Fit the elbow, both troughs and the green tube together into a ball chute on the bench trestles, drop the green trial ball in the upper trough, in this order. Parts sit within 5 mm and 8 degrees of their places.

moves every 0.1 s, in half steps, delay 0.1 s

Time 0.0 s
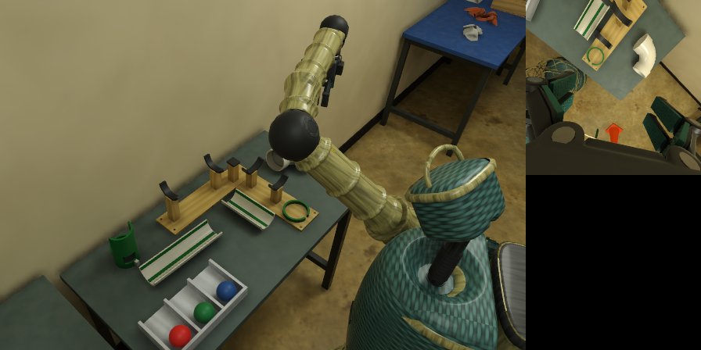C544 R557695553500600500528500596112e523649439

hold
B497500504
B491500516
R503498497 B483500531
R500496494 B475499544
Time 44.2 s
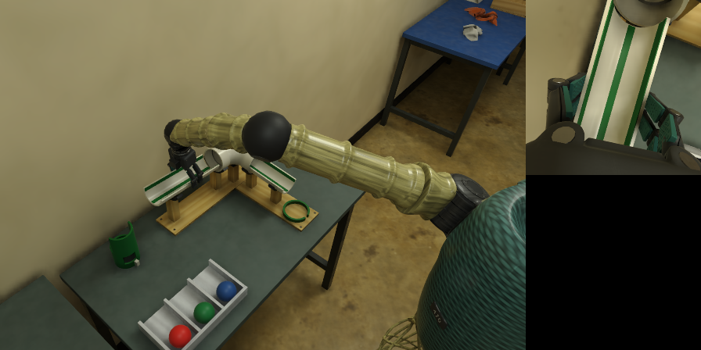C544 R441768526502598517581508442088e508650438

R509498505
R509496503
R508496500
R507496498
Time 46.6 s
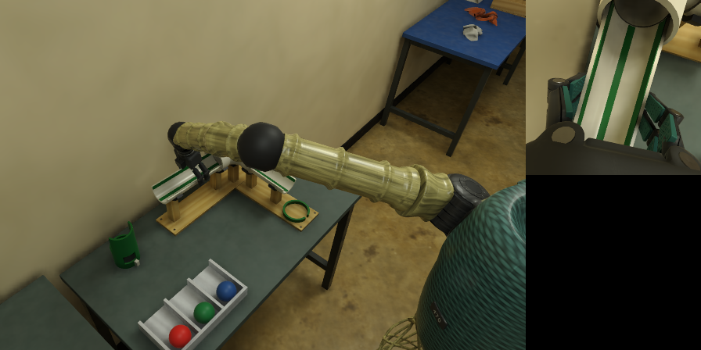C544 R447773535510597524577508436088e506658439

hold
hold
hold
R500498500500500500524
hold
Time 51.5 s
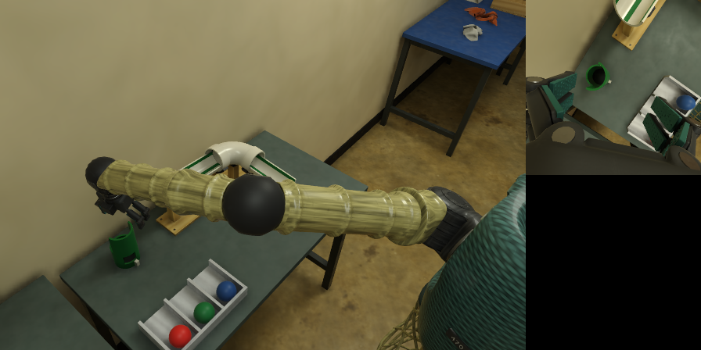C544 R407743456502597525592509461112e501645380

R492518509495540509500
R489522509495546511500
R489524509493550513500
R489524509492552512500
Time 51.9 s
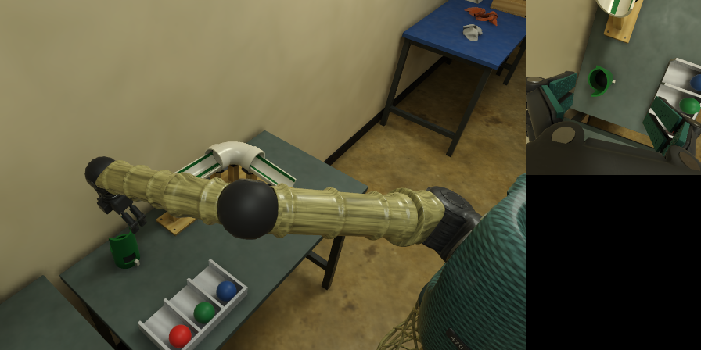C544 R405747458502598521576512436112e498650383

R488524510493550510500
R489524512493550510500
R488524510493552510500
R488524510492552509500
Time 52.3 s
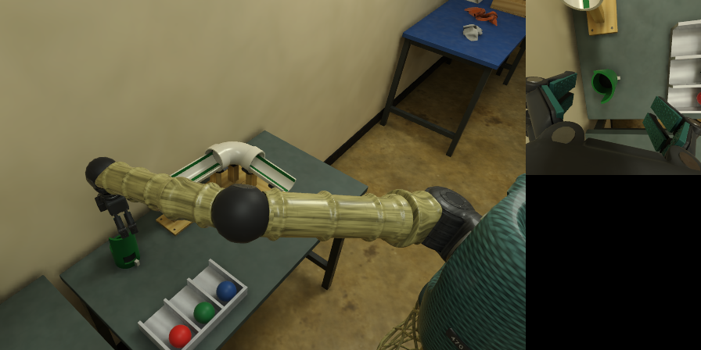C544 R402753460501599515544513411112e495657386

R489524509493552507500
R489522509493552507500e489522523
R489524509493552507500
R489524512492550506500
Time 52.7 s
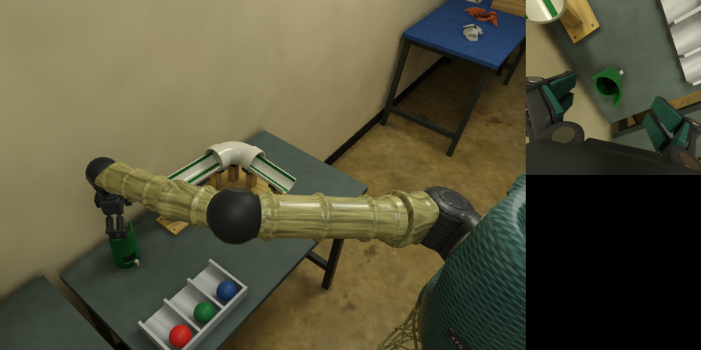C544 R399759462501600509504509401112e492664391

R488524510493550504500
R489524512494550503500
R490518507494544503500
R495514506494536503500
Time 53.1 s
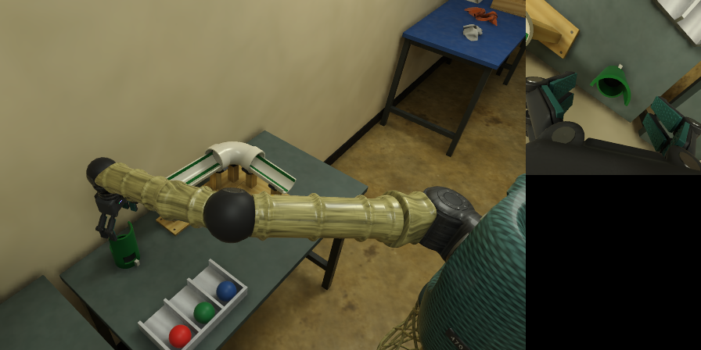C544 R396765465501600503461503408112e489672397

R496508504496524502500
R499504501497514500500
hold
hold
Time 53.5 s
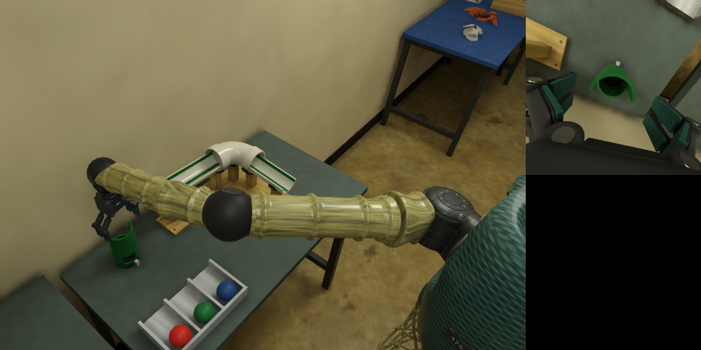C544 R395767466501600501446501416112e488674399

R501498499
hold
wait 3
R500500497
hold
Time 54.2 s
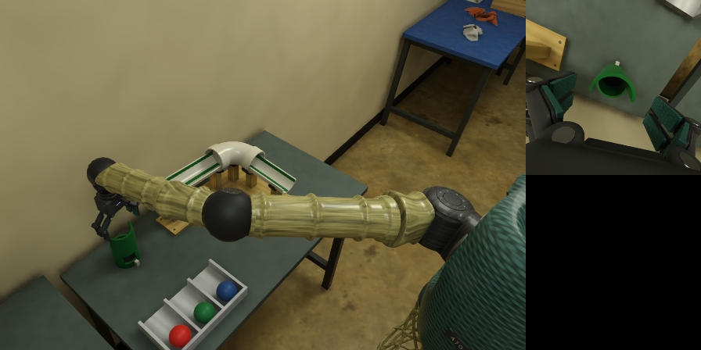C544 R395768466500600500446501416112e488674399

hold
hold
R501502499
R501510499
R501522499
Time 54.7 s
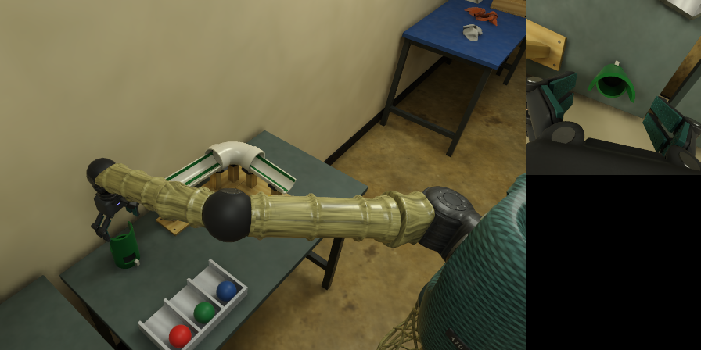C544 R395768466500600500446501416112e488675399

R501532499
R503540500499502501500
R503546500
R501544501
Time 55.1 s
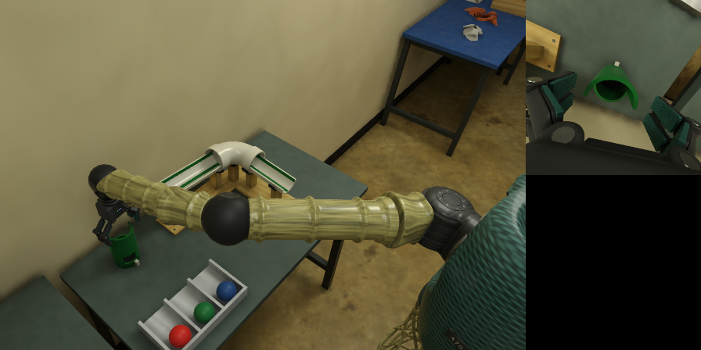C544 R395775465500600500446500416112e488678400

R500534500
R501524499
R503514497
hold
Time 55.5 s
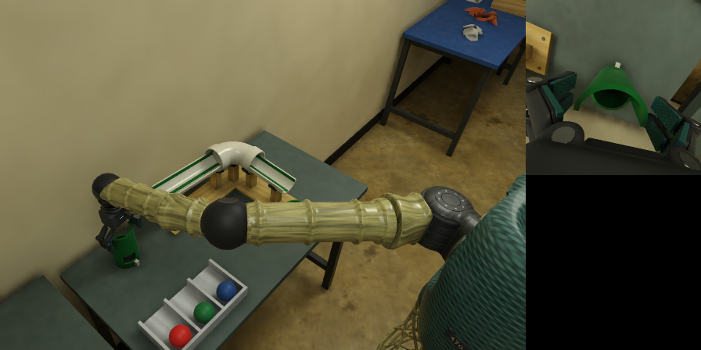C544 R395784466500600500446500416112e487684401

R501498499
R501498499500500503460
R501498499501500501460
R501498499500500500460
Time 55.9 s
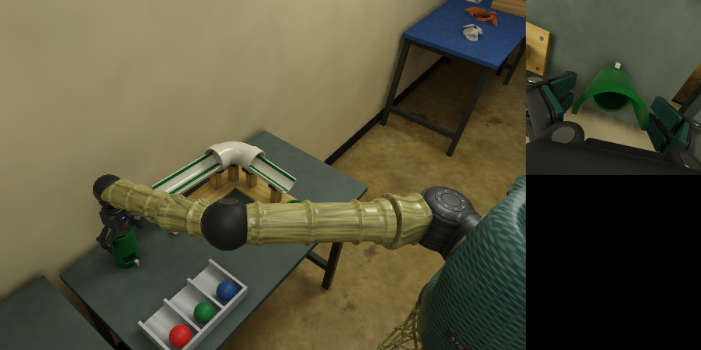C544 R395785466499600500446499416108e487684401

R501498499500500500460
R501498501500500500490
R500490500500500500490
R501478499500500500490
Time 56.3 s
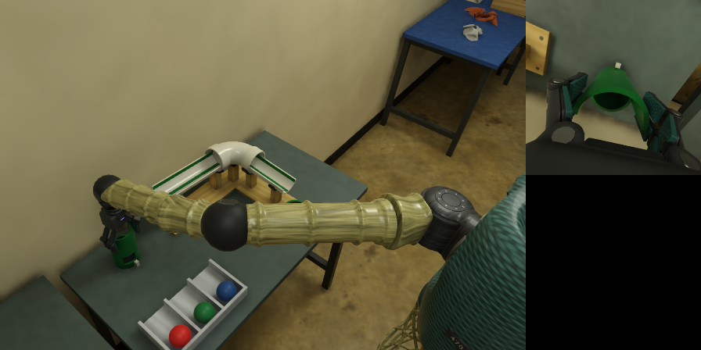C544 R395784465499600500446500416088e487684401

R501458499e503468500
R503444500
R504436498
R503440497
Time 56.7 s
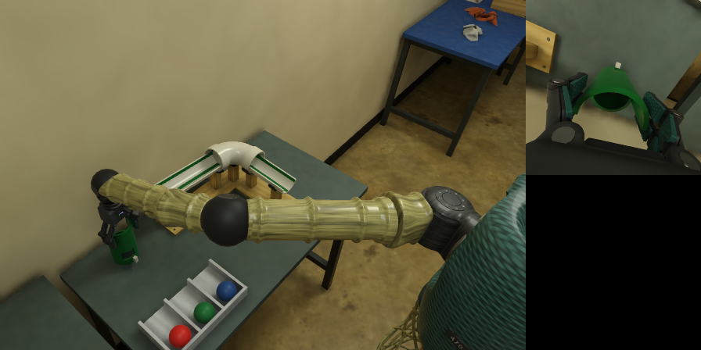C544 R395777466499600500446500416088e488678400

R501454499
R500470500
R501486499
R501494499
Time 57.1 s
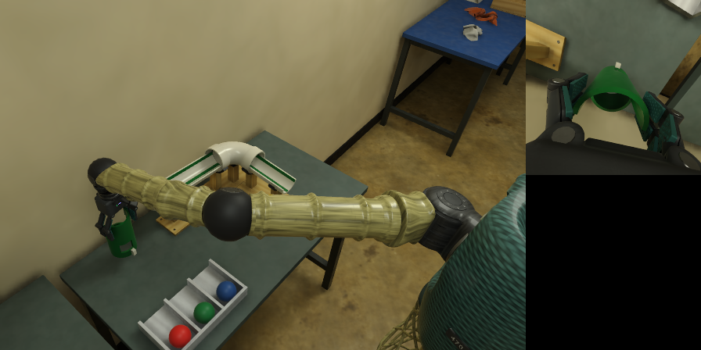C544 R395767466499600500446500416088e489673399

hold
hold
R514494497
R530494495
R553494490499502501500
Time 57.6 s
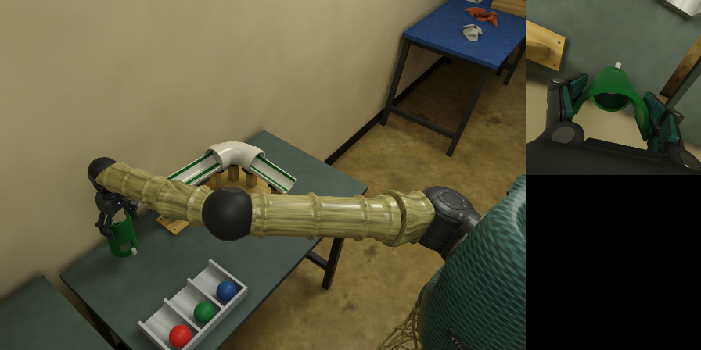C544 R396767466500600500446500416088e489672398

R576492489
R600492487499502501500
R616490485
R620490487499502499500
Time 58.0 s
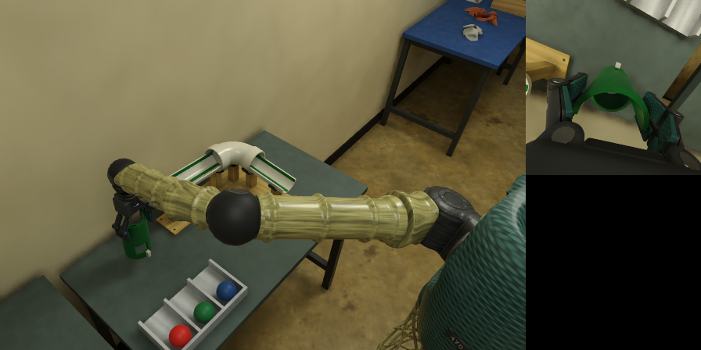C544 R411767464497600499445498417088e493662388

R620492489499502499500e533438459
R621494494499502499500e532438472
R620492498499502499500
R622492502499502499500
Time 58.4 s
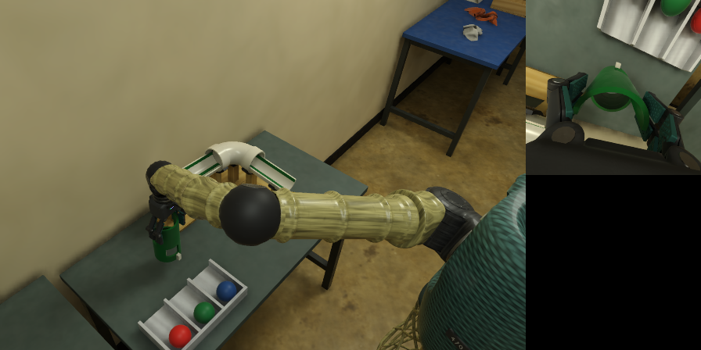C544 R437766461496600498444496417088e500648378

R622494505497504500500
R621498512
R618500521499502499500
R615500526497502500500
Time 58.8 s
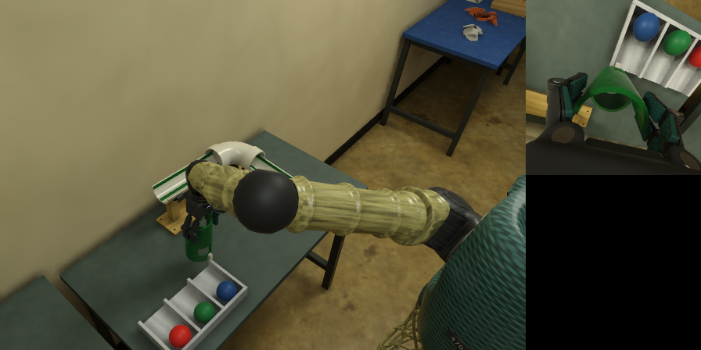C544 R464765463495600497442494419088e506636377

R616500532497502500500
R614500539497502500500
R612502545497502500500
R608502552500504500500
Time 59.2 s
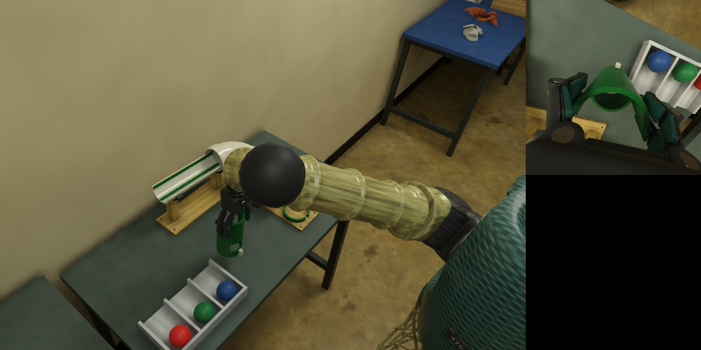C544 R492766471494600494441492420088e508626389

R605502558500504500500
R601500562497502500500
R598500565497502500500
R595502571
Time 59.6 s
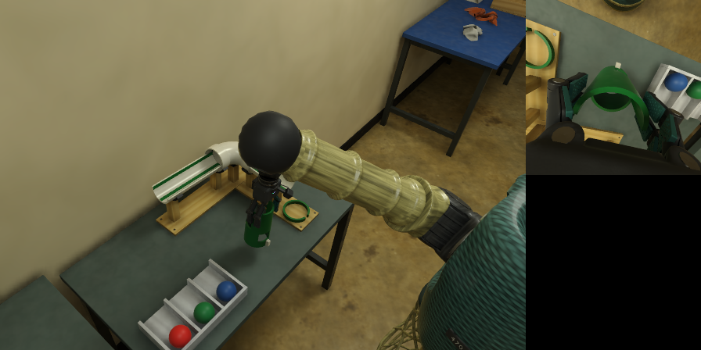C544 R512766483493600493439490421088e507623403

R593502574499502501500
R590500577499504501500e500504613
R589500581e505510612
R584502580499502499500
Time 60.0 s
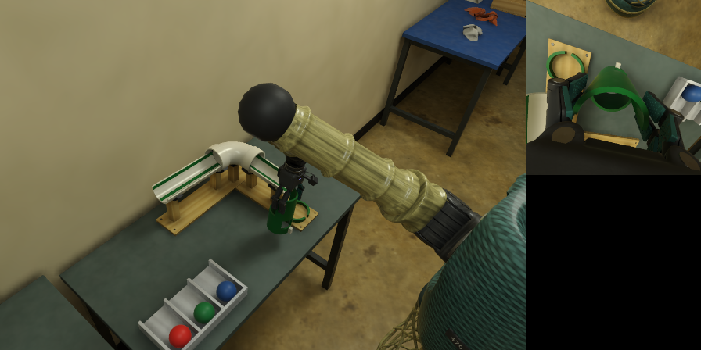C544 R533767499491599492438488422088e506623427

R579502577499502501500
R563504570499502501500
R544508558
R520514543
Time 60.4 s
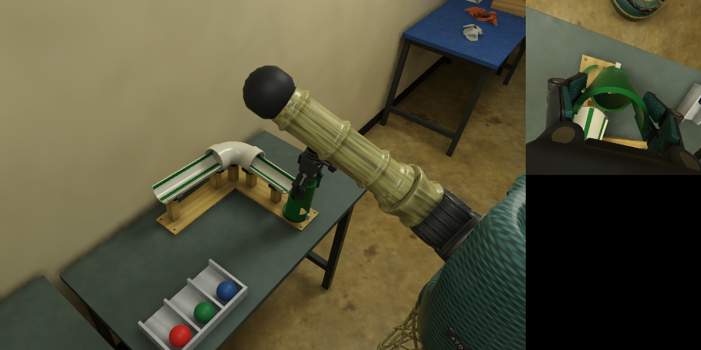C544 R549768516490599490437486423088e508627449

R501518528
R491516516
R492514509
R495508506
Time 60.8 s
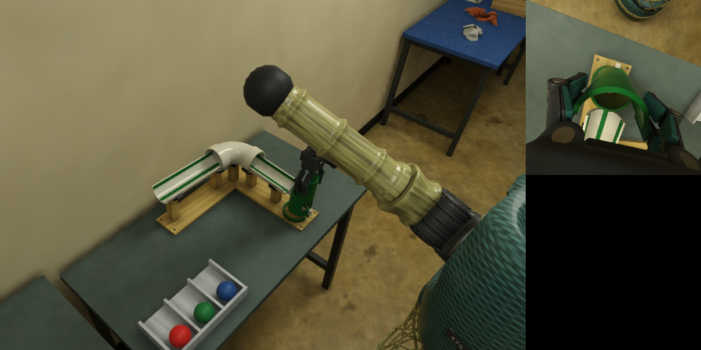C544 R551772524491599490437487423088e508632457

R497504503
hold
hold
hold
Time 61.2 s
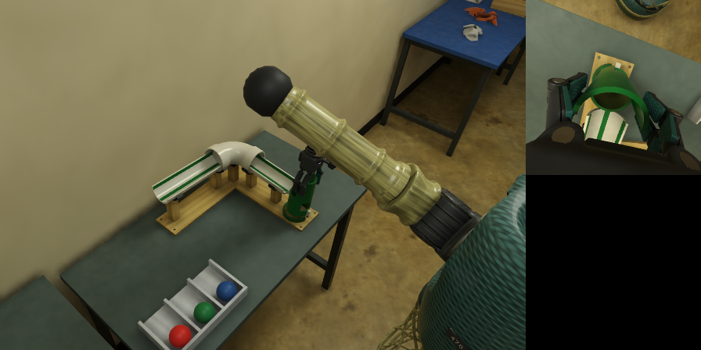C544 R550774525491599491437487424088e508633459

R499498499
R497500500499502501500
R497502503
R497504503
R499508501
